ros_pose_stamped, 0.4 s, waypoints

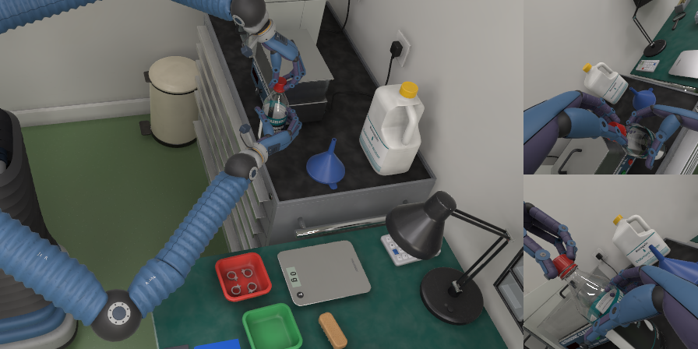R 923 -73 958, 23 97 0, 97 -23 0, 72, tips 14 -4 145, 23 82 143, 6 83 143, -11 84 138. L 914 -81 1073, 1 0 -100, -96 28 -1, 27, tips 16 -26 146, 23 -65 142, 6 -71 143, -11 -62 137. Camera 411 -1233 2100, 27 61 -74, 95 -28 12
right_pose: {position: {x: 0.9227, y: -0.0732, z: 0.9582}, orientation: {x: -0.554, y: -0.440, z: -0.554, w: 0.439}}
right_gripper: {position: 0.0716}
right_thumb: {thumb_x: 0.0142, thumb_y: -0.0045, thumb_z: 0.1448}
right_index: {index_x: 0.0232, index_y: 0.0818, index_z: 0.1428}
right_middle: {middle_x: 0.0062, middle_y: 0.0825, middle_z: 0.1427}
right_ring: {ring_x: -0.0112, ring_y: 0.0843, ring_z: 0.1381}
left_pose: {position: {x: 0.9145, y: -0.0815, z: 1.0727}, orientation: {x: -0.601, y: 0.799, z: -0.001, w: 0.005}}
left_gripper: {position: 0.0269}
left_thumb: {thumb_x: 0.0155, thumb_y: -0.0260, thumb_z: 0.1457}
left_index: {index_x: 0.0234, index_y: -0.0647, index_z: 0.1419}
left_middle: {middle_x: 0.0056, middle_y: -0.0712, middle_z: 0.1426}
left_ring: {ring_x: -0.0107, ring_y: -0.0616, ring_z: 0.1374}

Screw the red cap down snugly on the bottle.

right_pose: {position: {x: 0.9220, y: -0.0731, z: 0.9588}, orientation: {x: -0.553, y: -0.438, z: -0.554, w: 0.442}}
right_gripper: {position: 0.0562}
right_thumb: {thumb_x: 0.0151, thumb_y: 0.0227, thumb_z: 0.1481}
right_index: {index_x: 0.0219, index_y: 0.0618, index_z: 0.1382}
right_middle: {middle_x: 0.0064, middle_y: 0.0734, middle_z: 0.1407}
right_ring: {ring_x: -0.0112, ring_y: 0.0783, ring_z: 0.1374}
left_pose: {position: {x: 0.9121, y: -0.0770, z: 1.0717}, orientation: {x: -0.432, y: 0.902, z: 0.000, w: -0.001}}
left_gripper: {position: 0.0127}
left_thumb: {thumb_x: 0.0167, thumb_y: -0.0560, thumb_z: 0.1419}
left_index: {index_x: 0.0204, index_y: -0.0437, index_z: 0.1338}
left_middle: {middle_x: 0.0059, middle_y: -0.0551, middle_z: 0.1371}
left_ring: {ring_x: -0.0104, ring_y: -0.0581, ring_z: 0.1360}
